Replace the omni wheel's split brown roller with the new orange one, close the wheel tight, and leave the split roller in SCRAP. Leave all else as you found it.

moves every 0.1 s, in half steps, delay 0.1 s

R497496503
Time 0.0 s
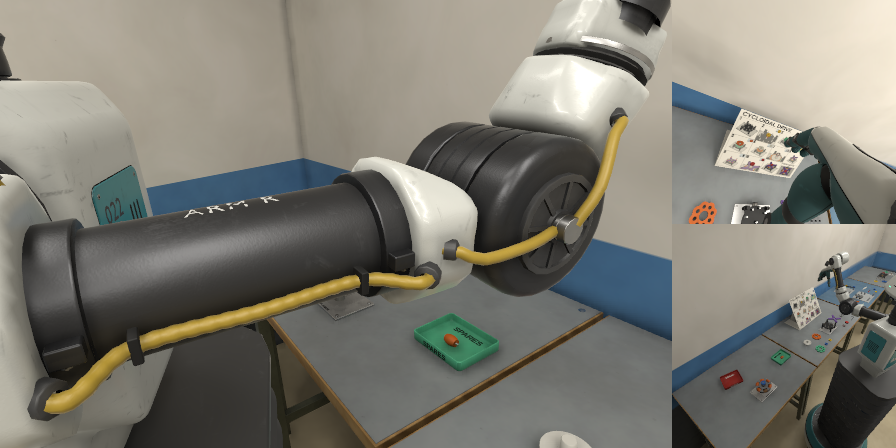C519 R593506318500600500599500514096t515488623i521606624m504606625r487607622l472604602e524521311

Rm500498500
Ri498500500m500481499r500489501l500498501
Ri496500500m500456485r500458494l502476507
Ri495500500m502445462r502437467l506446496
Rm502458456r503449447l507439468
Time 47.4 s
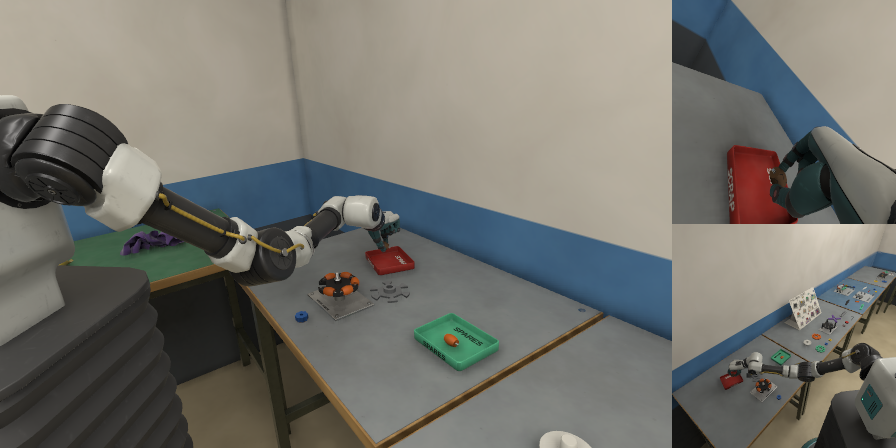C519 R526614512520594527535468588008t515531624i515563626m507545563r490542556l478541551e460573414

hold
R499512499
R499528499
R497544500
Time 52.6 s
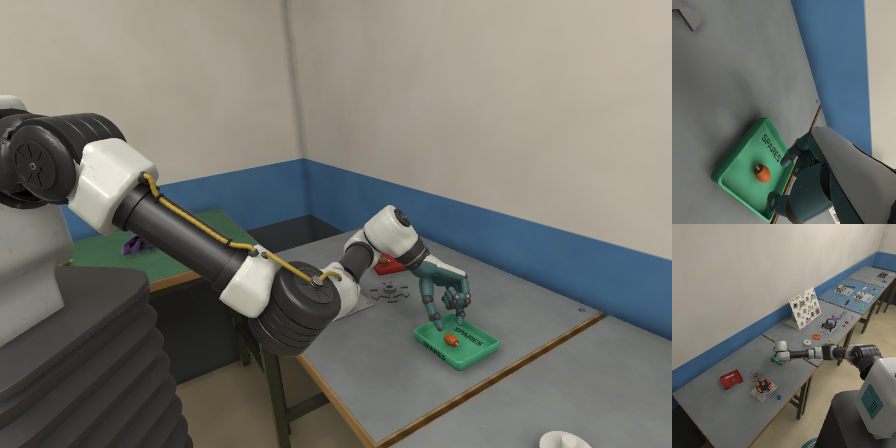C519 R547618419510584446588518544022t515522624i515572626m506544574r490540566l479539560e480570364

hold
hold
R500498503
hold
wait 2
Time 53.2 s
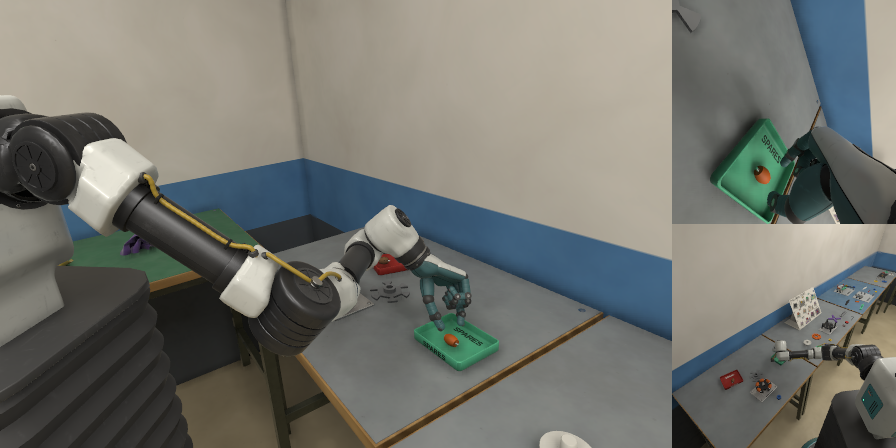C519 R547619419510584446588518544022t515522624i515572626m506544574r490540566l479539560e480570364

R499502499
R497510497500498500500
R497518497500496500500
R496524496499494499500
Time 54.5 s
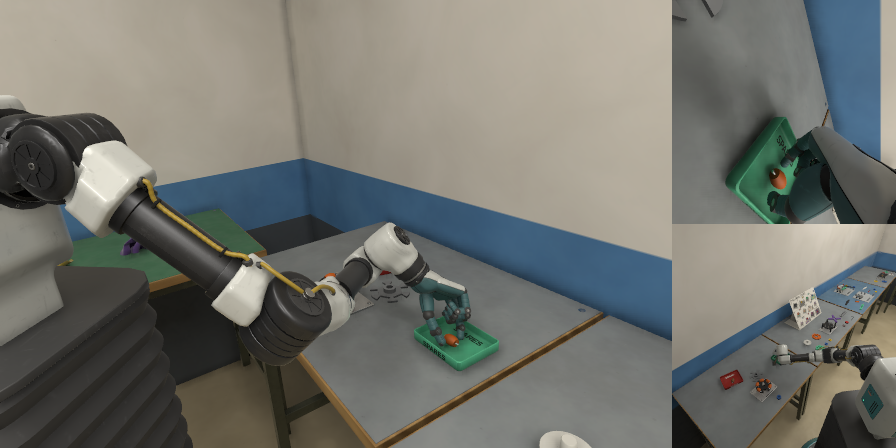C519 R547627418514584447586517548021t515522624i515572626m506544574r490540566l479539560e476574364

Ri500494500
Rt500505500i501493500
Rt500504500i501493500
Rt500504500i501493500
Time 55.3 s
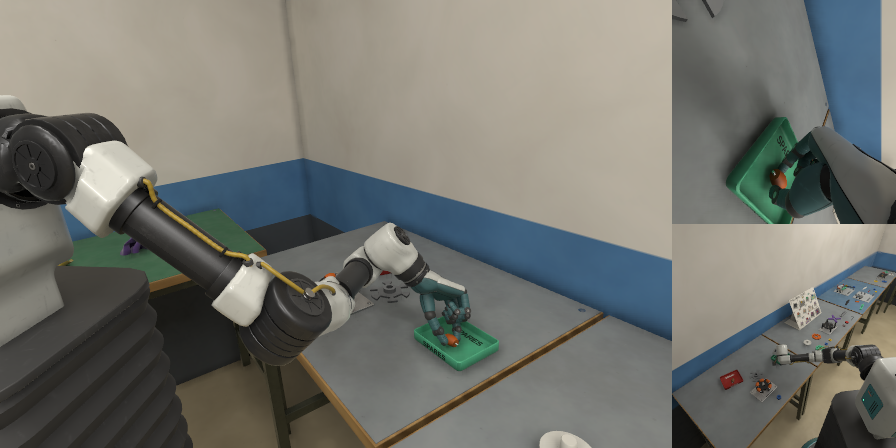C519 R547627418513584447586517548009t515529625i515561626m506544574r490540566l479539559e476574364

Rt500510497i501492497m500500497
Rt501506499i501495499m500500497r500500497l501500497
Rt501507498i501494498m500500497
Rt501506499i501495499m500500497r499500497
Rt501508498i501494498m500500497r499501498l500501498
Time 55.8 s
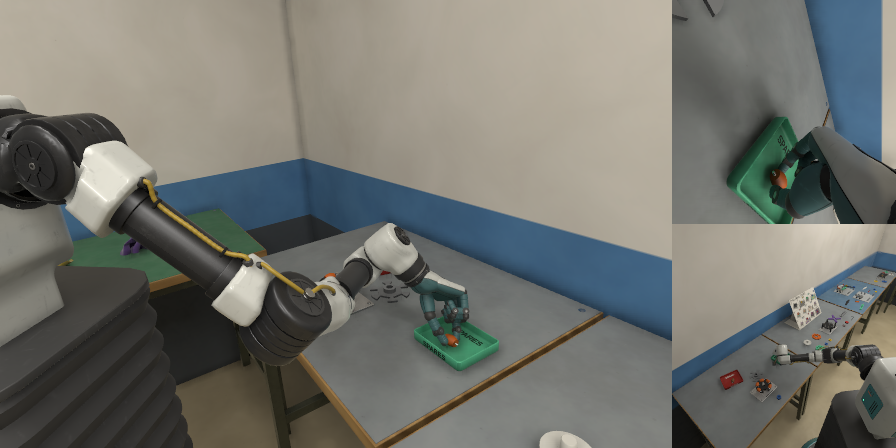C519 R547627418513584447586517548008t515529625i515561626m506544569r491540561l480539555e476574364

Rt500504499i500497499m500500499r500500499l500500499
R500496500t499500500i499500500m500500502r501500501l500500501
R500494500t500498500i500502500m500500502
Rt500496500i500504500r500500501
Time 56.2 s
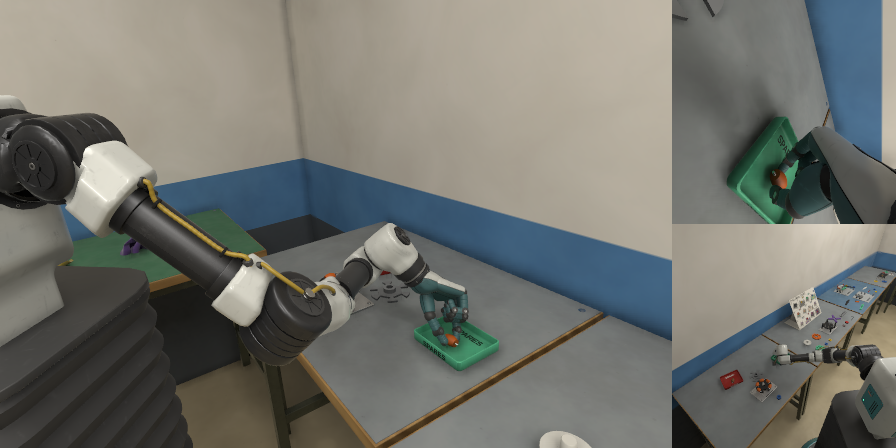C519 R547627418513584447586517548009t515529625i515562625m506544568r491540560l479539554e476574364

Rt501494500i500507500m500500502r499500502l500500501
R497496500t500496500m500499503l500500502
R497498500t500499500m500499503r500500502l500500503
R497500500m500500502r500500502
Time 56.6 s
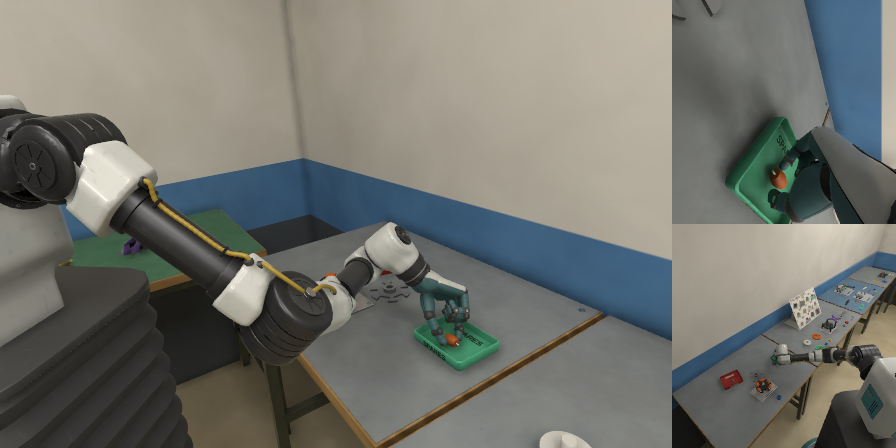C519 R547627418513584447586517548017t515524625i515568625m507544571r490540562l479539556e477573364

R497502500t500507500i500495500m500500503r500500503l500500503
hold
Rt500506500i500495500
Rt500505500i501494500r500500501
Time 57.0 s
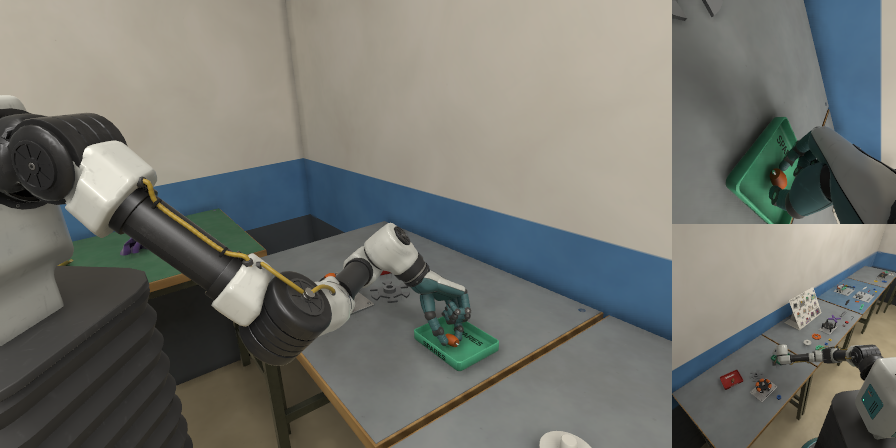C519 R547627418513584447586517548010t515529625i515565626m507543574r490540565l479539560e476574364

Rt500503500i501494500
Rt500503499i501496499
Rt501508497i502492497m500500498r500500498l500500498
Rt501513496i502488496m500500497r500500497l501500497
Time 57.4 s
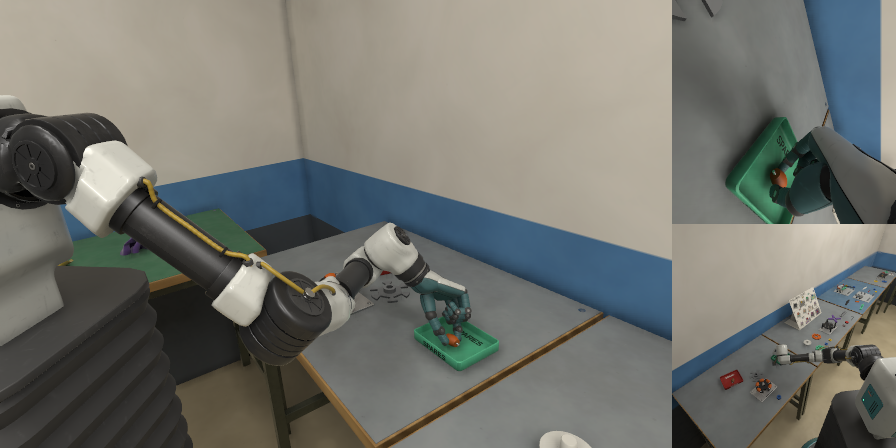C519 R547627418514584447586517548008t515530625i515563626m507543575r490540566l479539560e476574364

Rt501514496i502487496
Rm500500497r500500497l501501497
Rm500500497r500500497
Rm500500497l500500498
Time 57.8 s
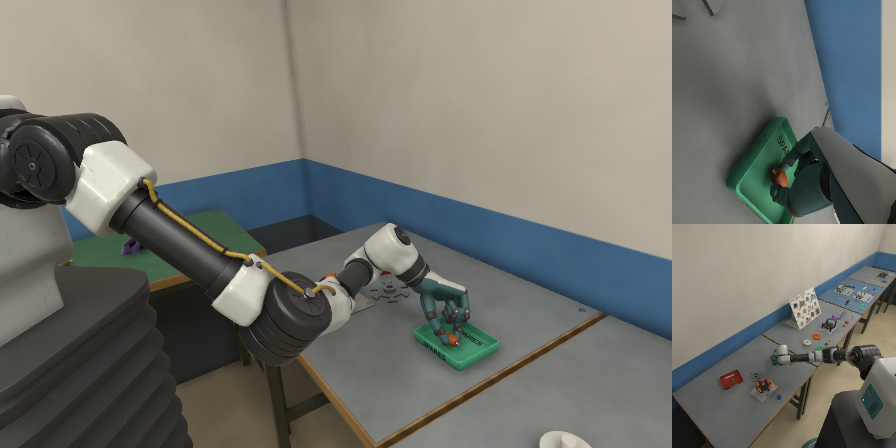C519 R547627418513584447586517548007t515532624i515563625m507544570r490540562l479540556e476574364

Rm500500497r500500497l500500498
hold
R499494499m500500497r500501497l500501498
R497486500
R497468500t501511497i501489497m500500497l500501498
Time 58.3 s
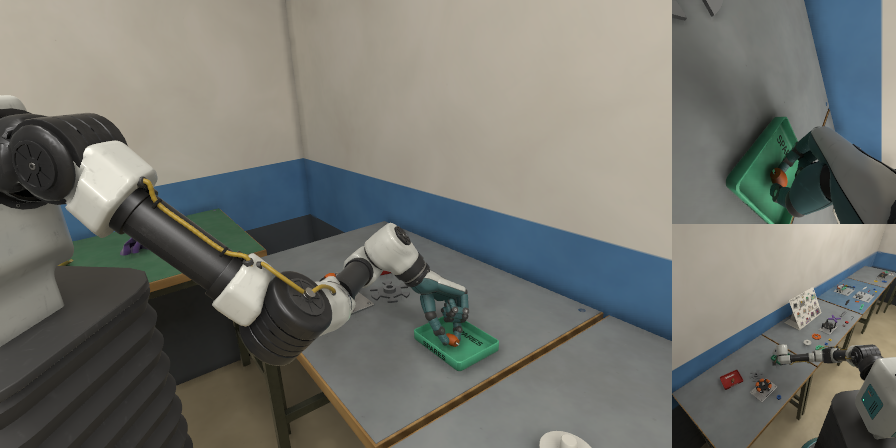C519 R547627418513584447586517548007t515532624i515563625m507544567r491541558l479540553e477573364

R497454500t501507498i501493498m500500497r499501499
R497452500t501506499i501495499m500501498r499502499
R497462500m500501500r499501500l500500501
R497476500m500500502r500500501
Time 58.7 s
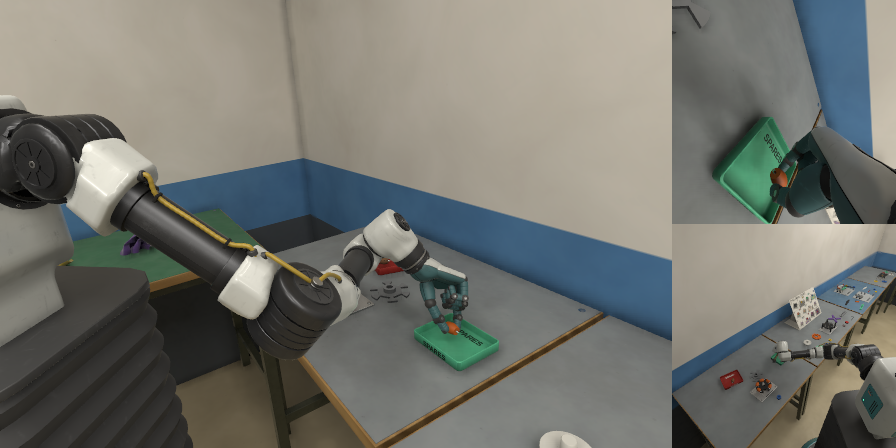C519 R547619418513584447586517548008t515531625i515563626m507544564r490542557l478541552e480569361

hold
hold
hold
R481490512503490491500
R460482526506478481500
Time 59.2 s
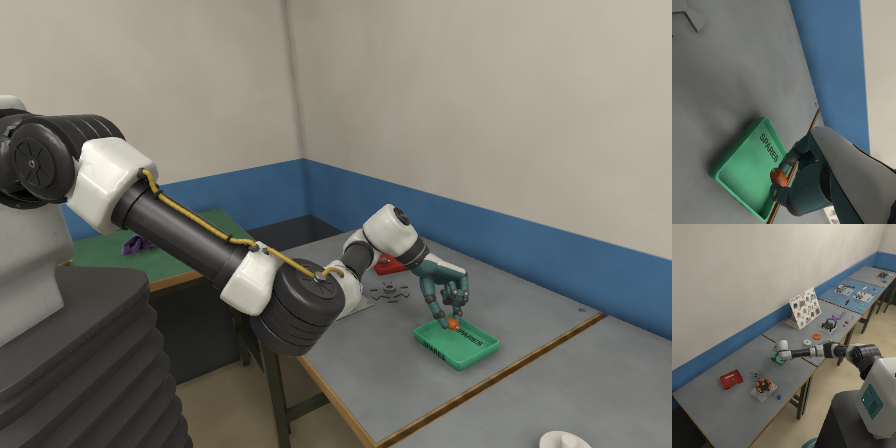C519 R547617418513584447586517548007t515531625i516563626m507544566r490542558l478541553e481567361

R434474539510462468500
R417468548516452463500i501493498
R406466554518444460500t501508498i501491498
R406466557518440463500t501509497i501490497m500501499r500501499l500500499
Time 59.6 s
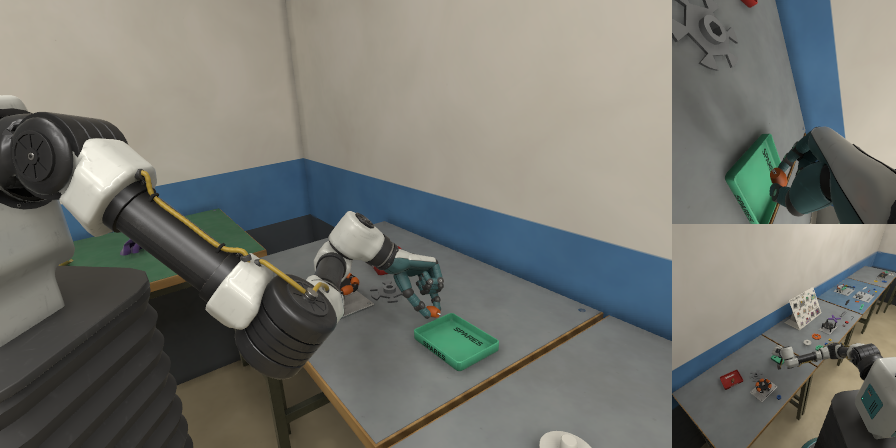C519 R537613426541582459573497568007t515531625i516563626m507544566r490542558l478541553e477569351

R409468557519438465500t501511497i501489497m500501498
R410468556516438468500t501512496i502488496r500501498l500501499
R421474550506448476500t501513496i502487496
R435482543496462480500m499500499
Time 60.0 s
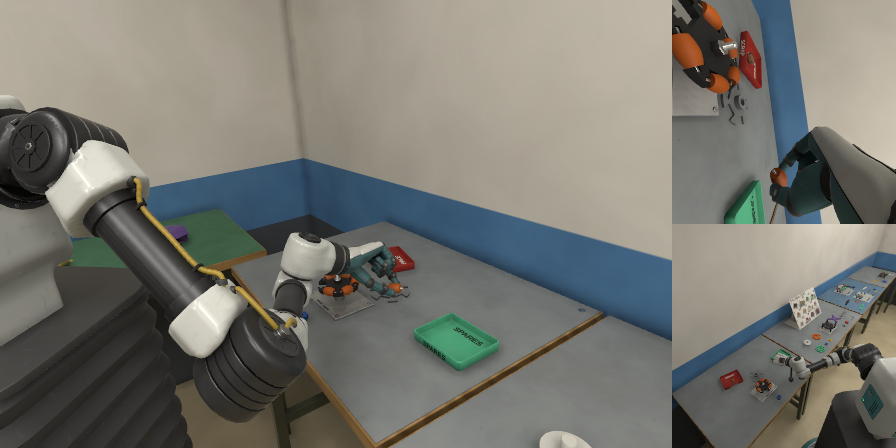C519 R519606438571570493535473590007t516531624i515563626m507545564r490543557l478541552e469573341

R453492538484480488500l501500499
R464498532471492493500t501511497i502490497
R466502534460494496500t500507498i501494498
R462504533455490499500t500506498i500495498m500500501r500500501l500500501
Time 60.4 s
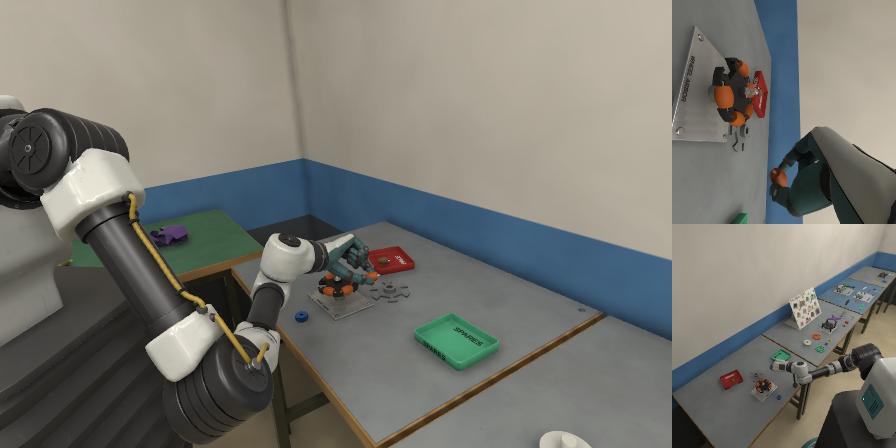C519 R509603446578563500516480597007t516532624i515562625m506545563r490543556l478542551e457584345

R459504535449482502500m500499502l500499502
R456502536445474503500i501494499r500499502
R456502533446464505500t500507498i501492498
R456502533447456508500t500506499i501493499
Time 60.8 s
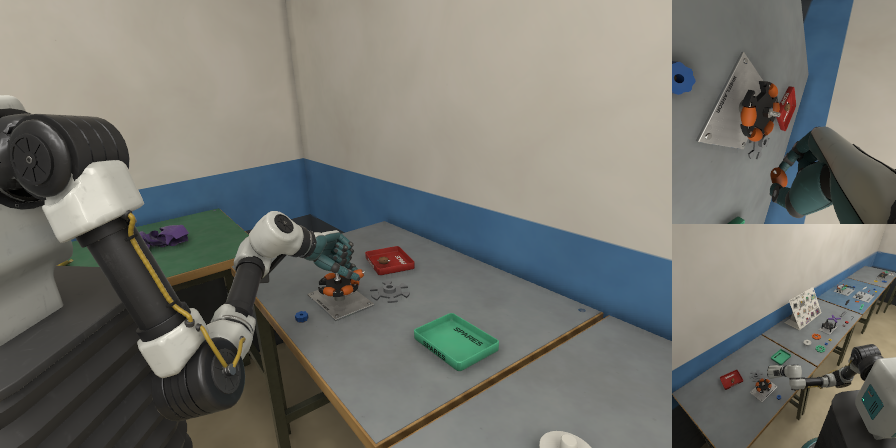C519 R500605453579560487502519598007t516532624i515564625m506544565r490542558l478541552e441595368

R457502528449448508500
R459500527456444509500t500507498i501491498r500501500
R461500524465438508500t501509498i502490497m500501499r500501499l501500499
R463500523468434508500t501510497i502489497l500501499
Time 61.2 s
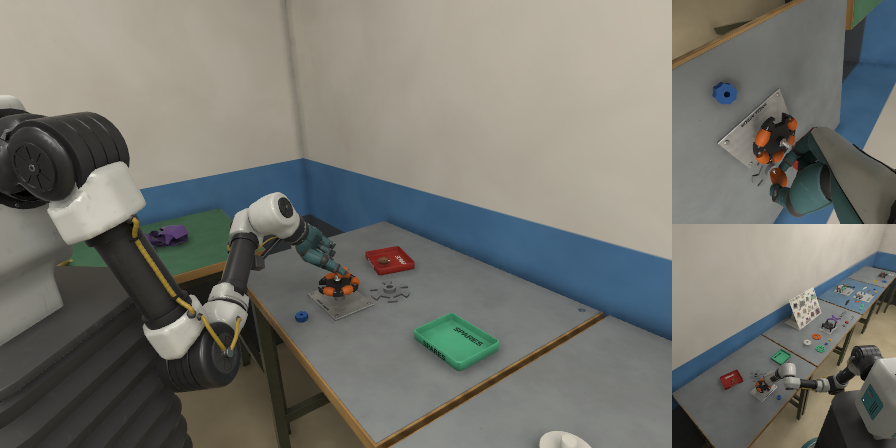C519 R493605459579561493471547584007t515531624i515563626m506544565r490542558l478541553e440596377

R467500518475432507500t501512496i502488496r499501498
R470498518480432506500t501513496i501487496m500500499l500501499
R471498517485430505500
R472500518490428505500
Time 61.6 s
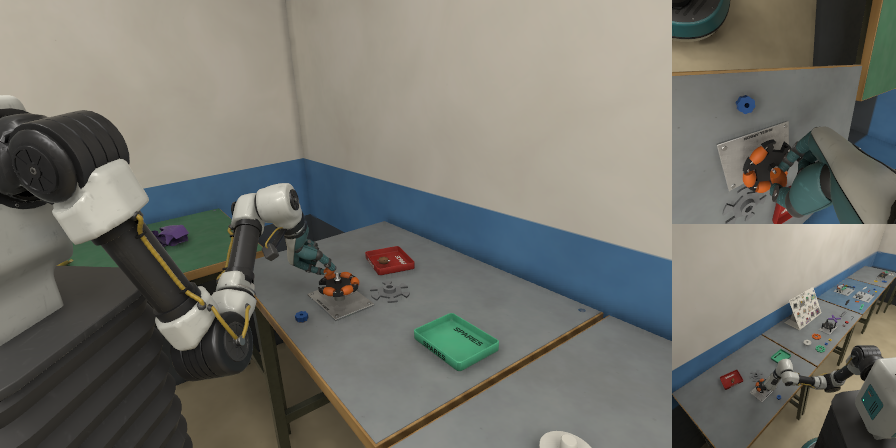C519 R486606464573566518436558551007t516532624i515562625m506545564r490543556l478542551e445594380

R475502515493430504500
R479506513497436503500
R490520510499454501500
R500534506500474503500
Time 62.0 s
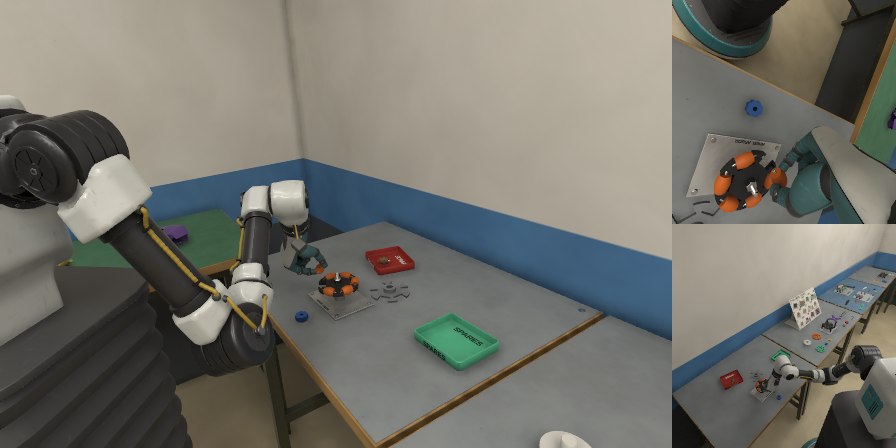C519 R480607468556569547419558511007t516532624i515562625m506545563r489543556l478542551e454590378

R504534501t501509498i502491498
R503524500500498500500t501505499i501495499
Rt500505499i501494498m500500501r500499501l501499501
R497502500m500500502r500499502
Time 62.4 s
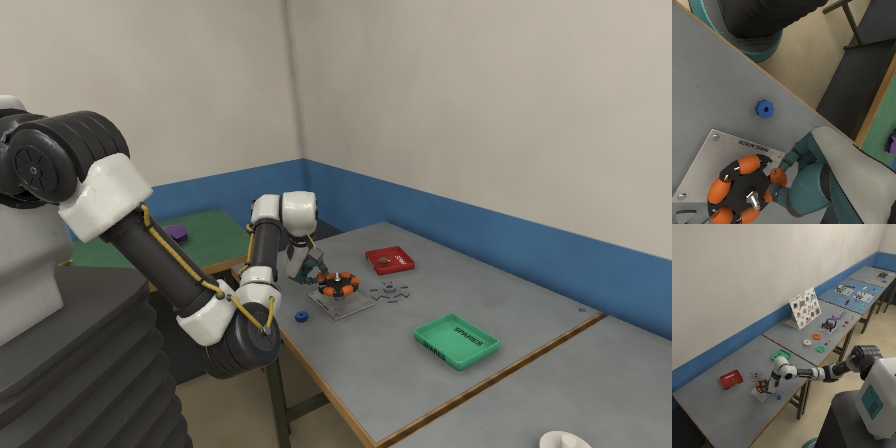C519 R481614469549569553418557501008t516531624i516563626m506545563r489543556l478542551e455590376

Rl501499502
hold
hold
R497498500
R494500500500498500500
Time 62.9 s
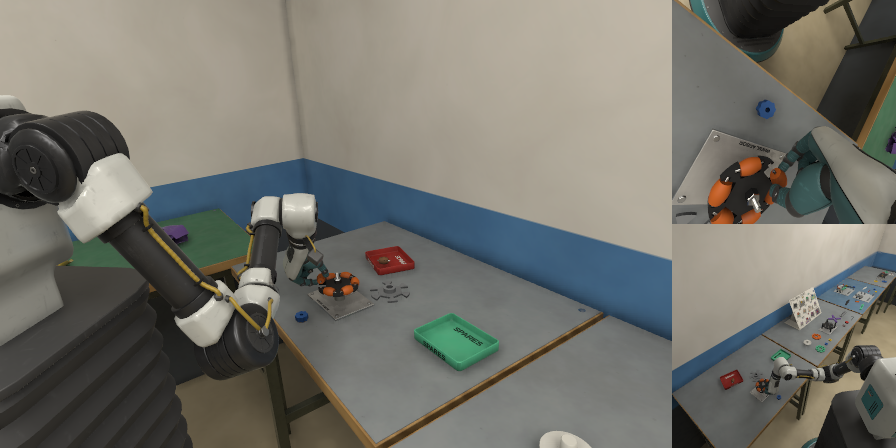C519 R481614469549569553418557501008t515531625i515563625m506544565r490542558l478541553e455590376

R494502500
R494504500500498500500
R497504500
R497502500
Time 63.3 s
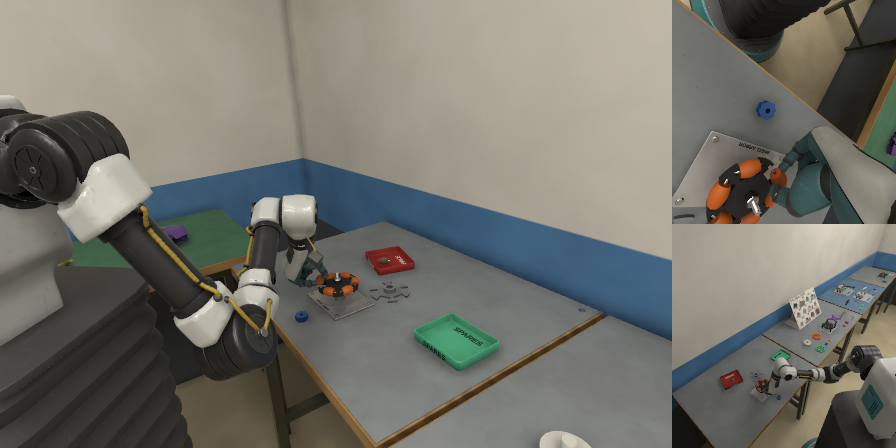C519 R480615469549569553418557500008t515531625i515563625m506544565r490542558l478541553e454590376

R499502501
R497502500
R497502500
R497502500
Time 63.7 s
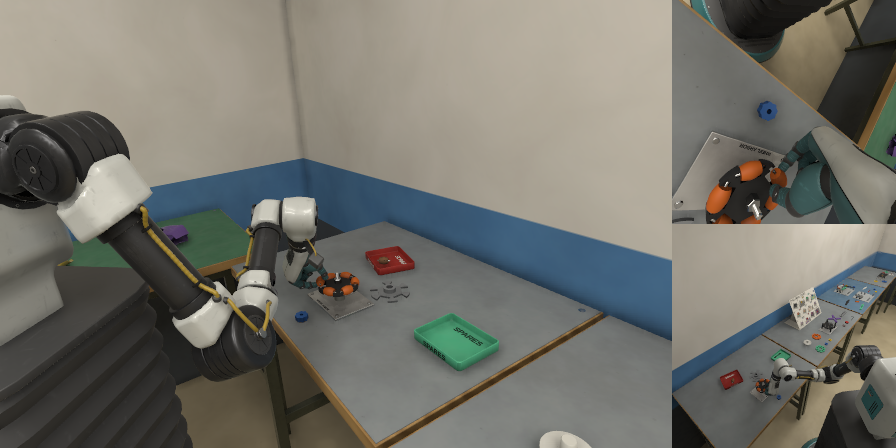C519 R480616469548569553418557500008t515531625i515563625m506544565r490542558l478541553e454590376

hold
hold
hold
R500500500
R500502500
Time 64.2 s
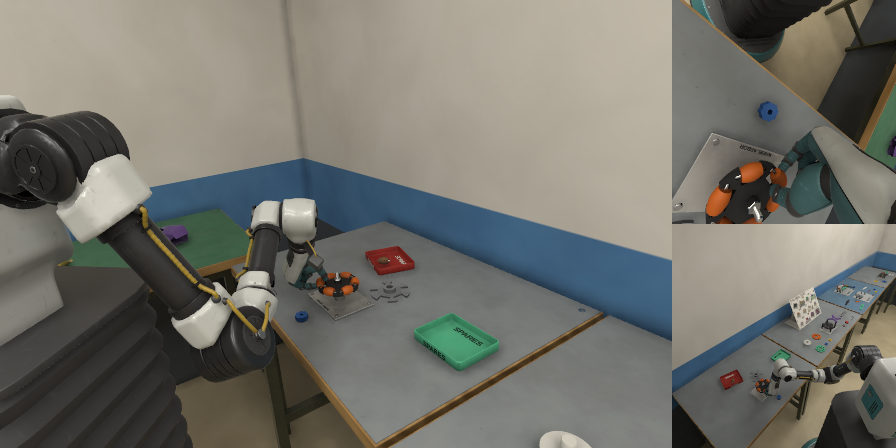C519 R480617469548569553418557500008t515531625i515563625m506544565r490542558l478541553e454590375

R499504499
R497504500
R500502500
R501500501
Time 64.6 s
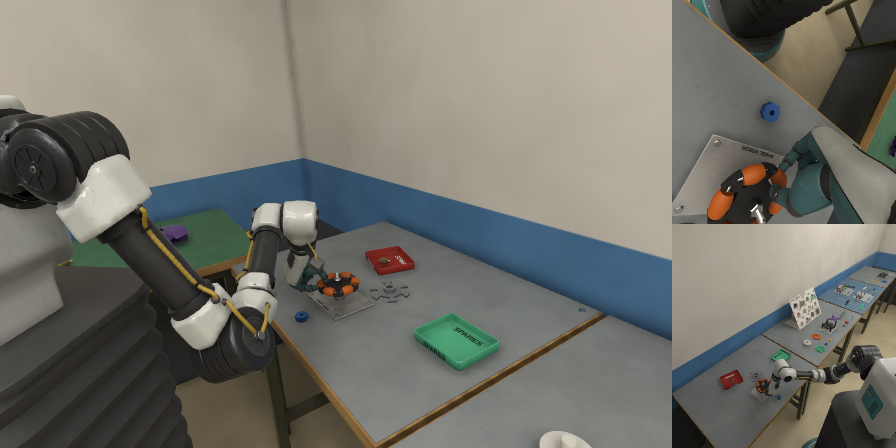C519 R480618469548569553418557500008t515531625i515563625m506544565r490542558l478541553e453591375

R497500500
R494500500
hold
R499498501
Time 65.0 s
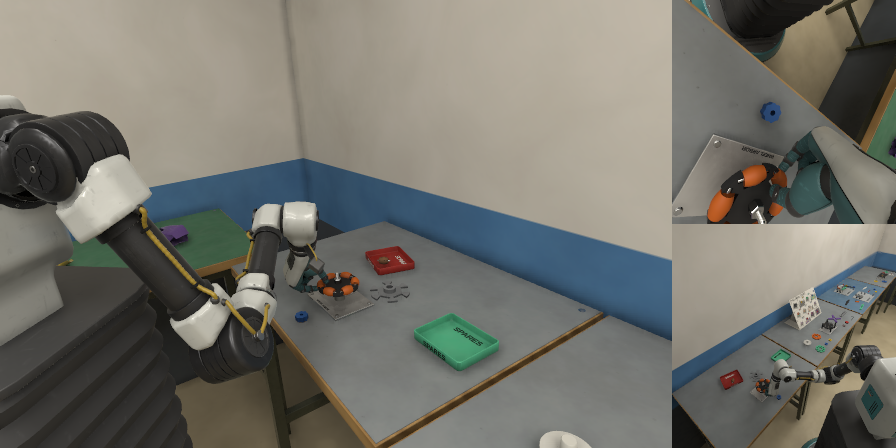C519 R480619469549569553418557500008t515531625i515563625m506544565r490542558l478541553e453591375

Rt501507498i500495499m500500501
hold
hold
Rt500503499i500497499
R499496499t500499500i500499500m500500499
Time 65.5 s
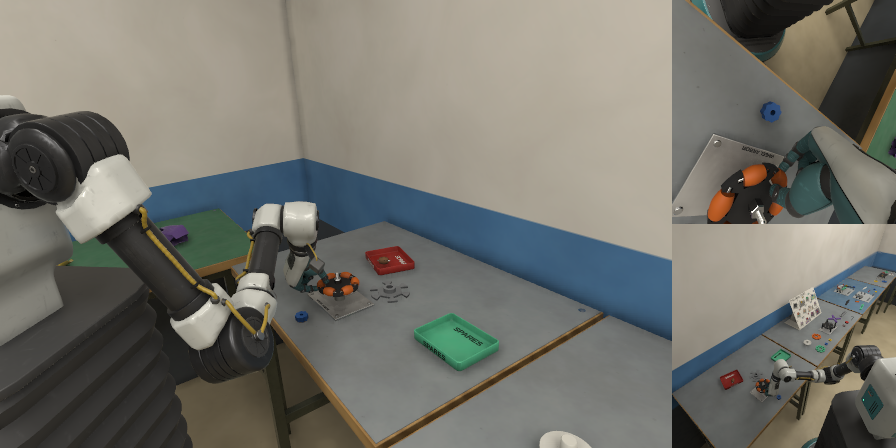C519 R480619469548569553418557500008t515531624i515563625m506544565r490542558l478541553e453591375

Rt500498500i500502500
R497494500t500496500i500504500
R494484497t500494500i500506500m500500502r500500502l500500502
R494472495500502500500t500495500r500498503l500498503
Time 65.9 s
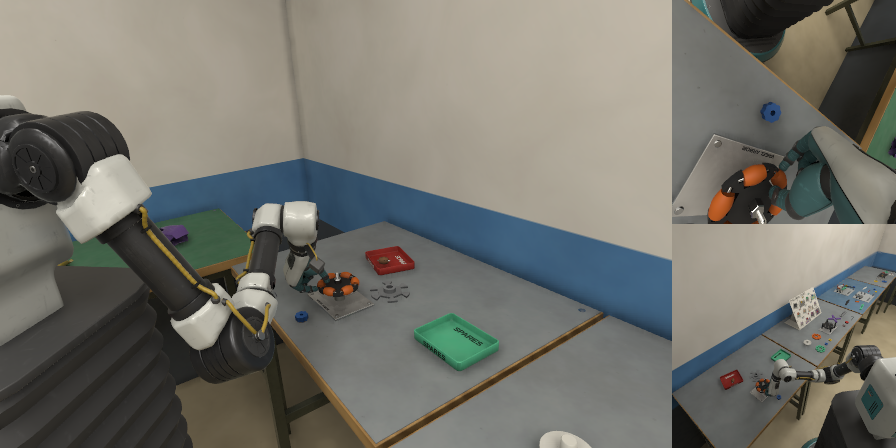C519 R480618469548569553418557500013t515528624i515566625m506544564r490542558l478541553e453591375

R503452494t500491500i500508500m500499507r500498504
R515438498500506503500t500494500r500498504l501499503
R530444503500524508500m500500506l501499502
R539466509501542517500r500500502l501500502
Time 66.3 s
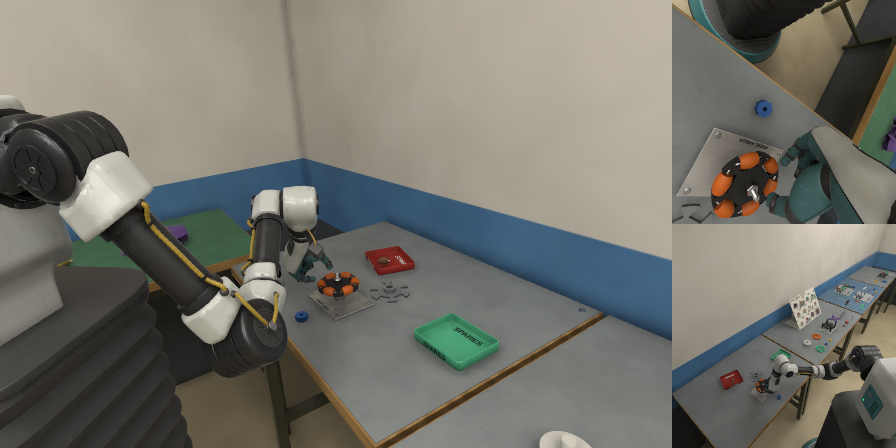C519 R482609468550570551417556503024t515519624i515574625m506543571r490540563l478539557e459588375

R539484514499556524500m500500502r500500502l500500502
R539492514500562527500
R539498514501566528500m500500501
R540500513502566530500
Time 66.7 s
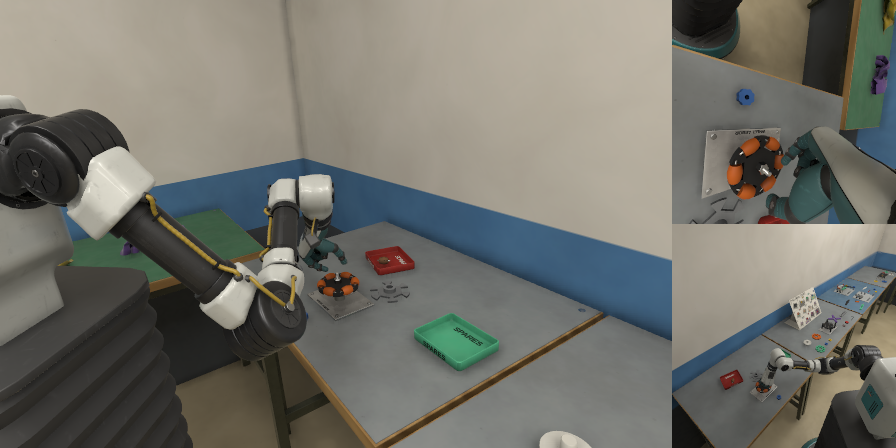C519 R491606470553579530417542537026t515519624i515575625m506543574r490540565l478539559e466583378

R540498513504568531500
R540498510505566530500
R540498510505566530500
R541498511505566530500
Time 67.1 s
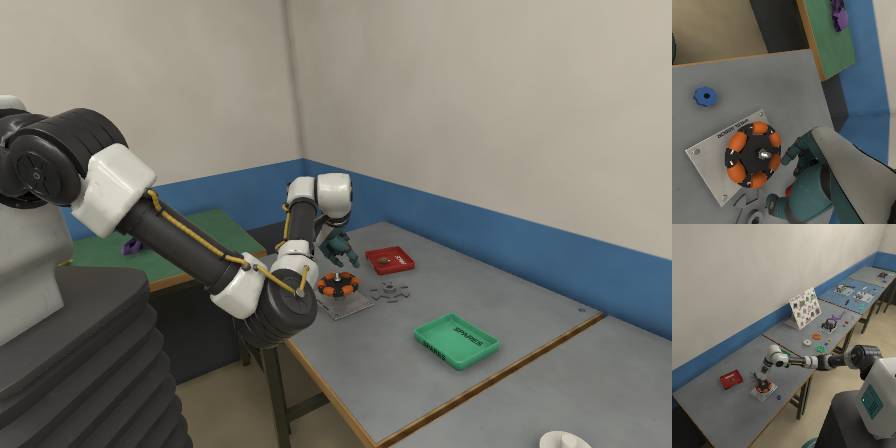C519 R499607471544589509437524574026t515519624i515575625m506544574r490540565l478539559e470579380

R541498511507566531500
R541498508508566532500
R543500507508564532500
R543500507511564532500
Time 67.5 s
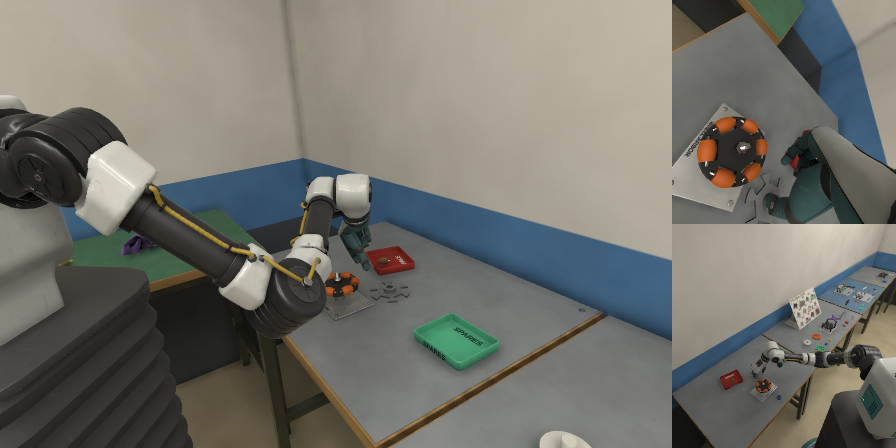C519 R508608473523597497474509596026t515519624i515575625m506544574r490540565l478539559e474576381

R546506507511560529500
R550516505509550525500
R554536507506532517500
R553554508504516507500
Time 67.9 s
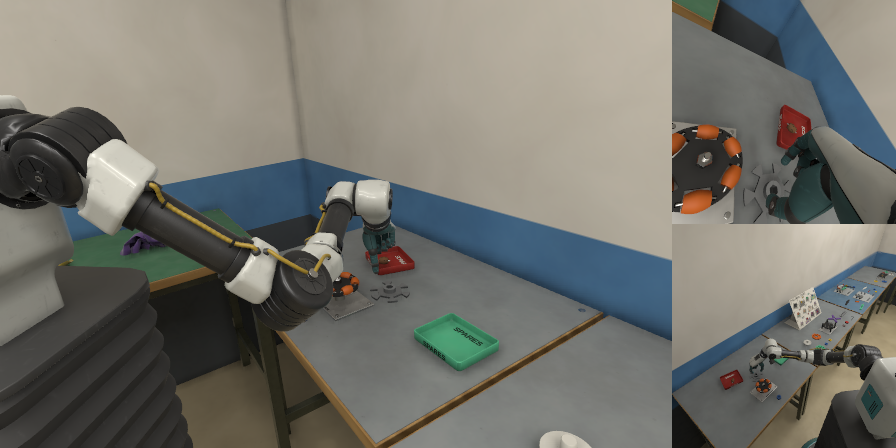C519 R517611474502600499511501599026t515519624i515575625m506544574r490540565l478539559e477573381

R534550507
R516536504r500500501
R503516500
hold
